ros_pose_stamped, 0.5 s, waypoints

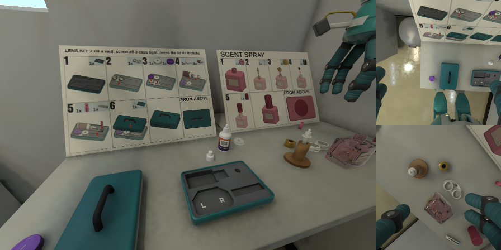R 380 -409 170, -1 0 -100, 75 -66 -1, 69, tips 0 -45 146, 12 41 146, -12 41 146. L 493 134 388, 0 0 -100, 0 -100 0, 126, tips 0 75 145, 12 -74 147, -12 -74 147. Base. Head -14 26. Camera 194 -23 218, 87 -22 -44, -25 -97 0
right_pose: {position: {x: 0.3803, y: -0.4092, z: 0.1697}, orientation: {x: -0.912, y: -0.410, z: 0.004, w: 0.004}}
right_gripper: {position: 0.0689}
right_thumb: {thumb_x: 0.0000, thumb_y: -0.0447, thumb_z: 0.1456}
right_index: {index_x: 0.0115, index_y: 0.0413, index_z: 0.1465}
right_middle: {middle_x: -0.0115, middle_y: 0.0413, middle_z: 0.1465}
left_pose: {position: {x: 0.4934, y: 0.1336, z: 0.3877}, orientation: {x: -1.000, y: 0.000, z: -0.002, w: 0.000}}
left_gripper: {position: 0.1261}
left_thumb: {thumb_x: 0.0000, thumb_y: 0.0751, thumb_z: 0.1454}
left_index: {index_x: 0.0115, index_y: -0.0741, index_z: 0.1465}
left_middle: {middle_x: -0.0115, middle_y: -0.0741, middle_z: 0.1465}
base: {forward: 0.0000, left: 0.0000, turn_left: 0.000}
head: {pan: -0.249, tilt: 0.450}

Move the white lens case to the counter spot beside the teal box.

right_pose: {position: {x: 0.3916, y: -0.4539, z: 0.0842}, orientation: {x: -0.999, y: -0.038, z: 0.003, w: 0.002}}
right_gripper: {position: 0.0700}
right_thumb: {thumb_x: 0.0000, thumb_y: -0.0445, thumb_z: 0.1456}
right_index: {index_x: 0.0115, index_y: 0.0426, index_z: 0.1465}
right_middle: {middle_x: -0.0115, middle_y: 0.0426, middle_z: 0.1465}
left_pose: {position: {x: 0.4934, y: 0.1335, z: 0.3877}, orientation: {x: -1.000, y: 0.000, z: -0.002, w: 0.001}}
head: {pan: -0.249, tilt: 0.448}
